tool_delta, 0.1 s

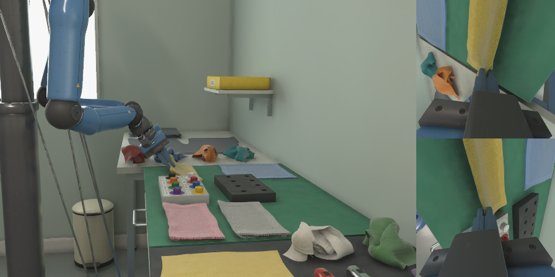R -131 324 1458, 58 81 11, 79 -59 15, 5. L -166 323 1641, 58 80 11, -79 59 -15, 4. Base. Camera 1181, 0 15 99, 100 -1 0

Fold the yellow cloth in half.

R501483501493500500495 L499518502507500500496 B500500500
